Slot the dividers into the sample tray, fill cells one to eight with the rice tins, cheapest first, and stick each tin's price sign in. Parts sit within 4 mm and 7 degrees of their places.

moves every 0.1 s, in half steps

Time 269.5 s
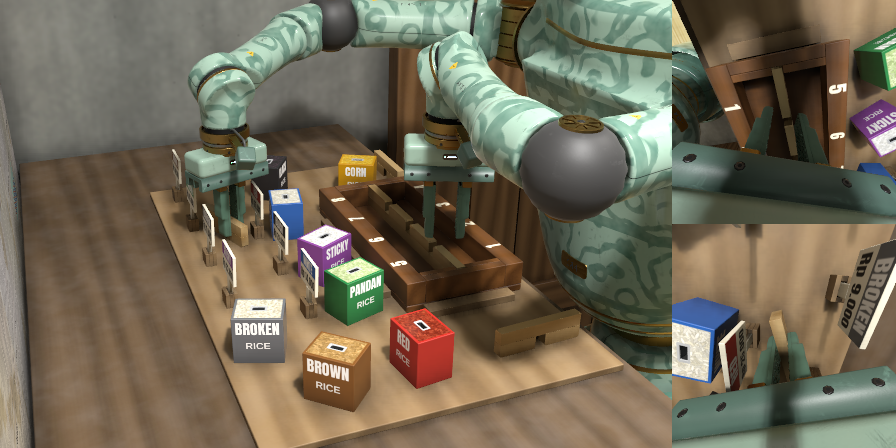C525 R461633524501600500422501438011e501565582 L536619489500600500400500509028e556569418

R504504498 L521504444499540502500e518524473
R504488498 L521504444500538500500e520522473
R504466498 L521502444498538499500e522516474
R504434498 L524502444498538499500e522516477
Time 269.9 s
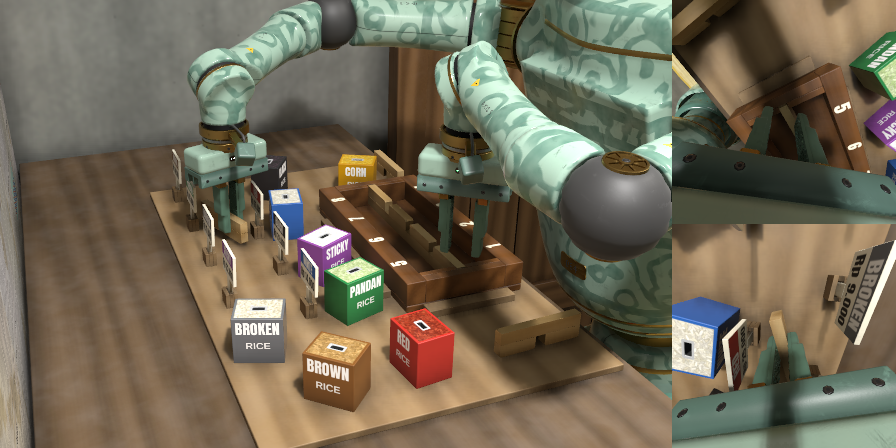C525 R461630523500600500422500438011e501564582 L540619478500600500407500537028e564574408

R507414498500502500500 L524502444500538500500
R517410496501512498500 L524504444500538500500
R529420493501522498500 L522502443499540502500
R539452494500530500500 L524502444497540500500
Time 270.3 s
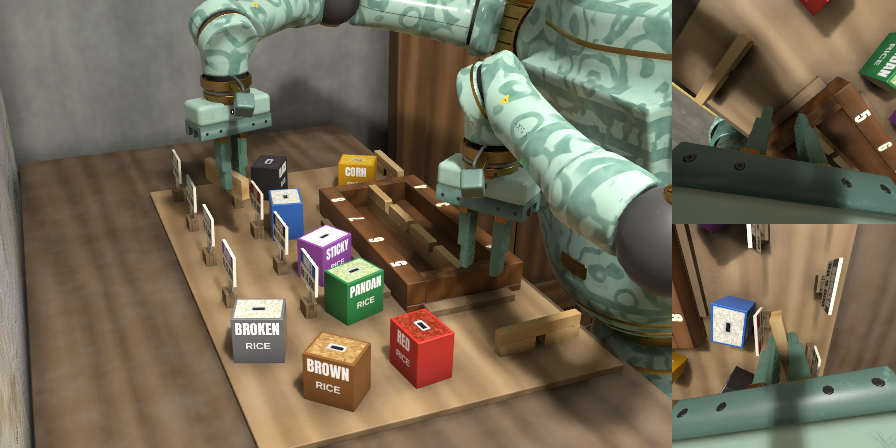C525 R463612523501600500417501444011e502554583 L544619467500600500421500562028e574578399

R543482492500536500500 L522504446498538499500
R543500492501538498500 L521504444500538500500
R545504491501538498500 L522504443500538500500
R547502490500538500500 L522506446498536499500e526518488
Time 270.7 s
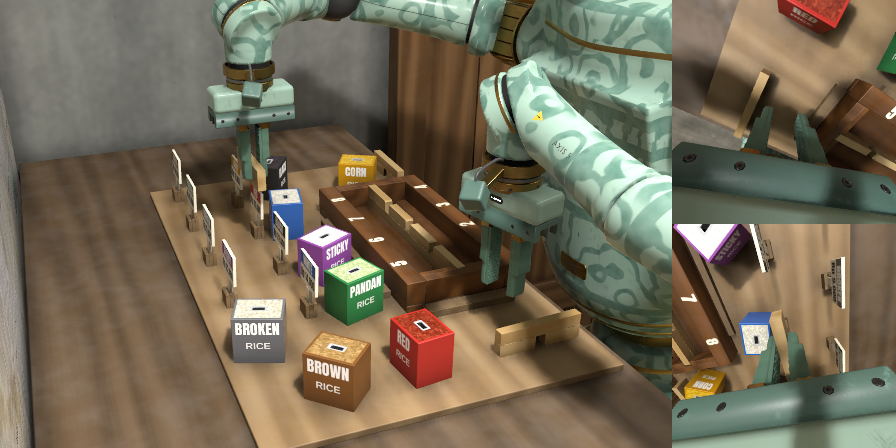C525 R472610522501600500405501468011e503554586 L549619456500600500442500581028e586581392

R546502492500538500500 L520510451498534499500
R545502491500538500500 L515518463500528500500
R545504491501538498500 L512526473500518500500
R545504491500538500500 L507520485500508500500
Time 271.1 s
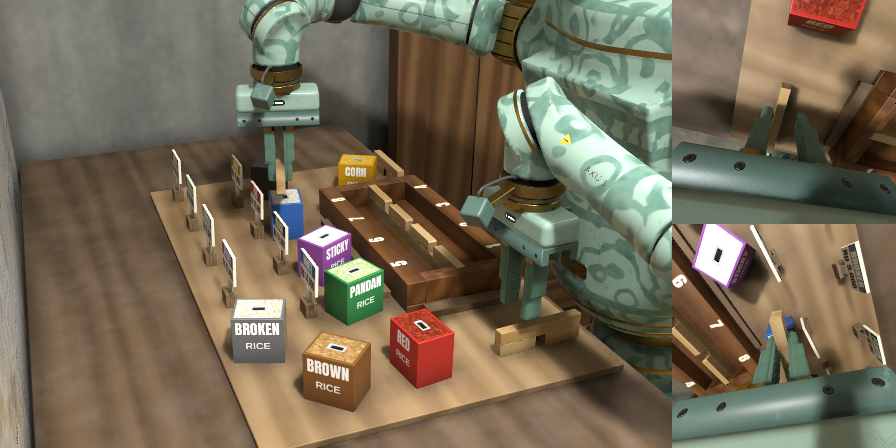C525 R481610520500600501400500495011e503555587 L552622448500600500459500591028e595586389

R545504491500538500500
R546502492500538500500
R545502491500538500500 L504504498
R545502491500538500500
